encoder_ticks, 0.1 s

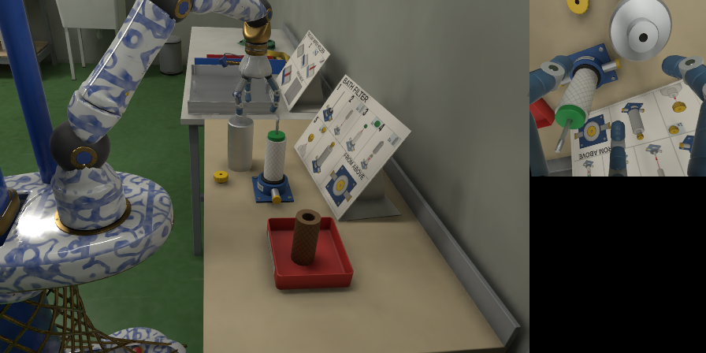R joints -17 31 31 82 -16 72 11, 465 308 228, 0 0 -100, 79 61 0, 95, tips 0 -56 147, 48 28 147, -48 28 146. Torso joints 564. Base. Camera 271 -787 691, 18 82 -54, 98 -18 6
1857,2400,2396,2976,1862,2865,2177,95,0,-56,147,48,28,147,-48,28,146,564,0,0,2048

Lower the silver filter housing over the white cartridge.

1813,2417,2407,2985,1848,2843,2186,96,0,-55,146,48,28,147,-48,28,146,564,0,0,2048
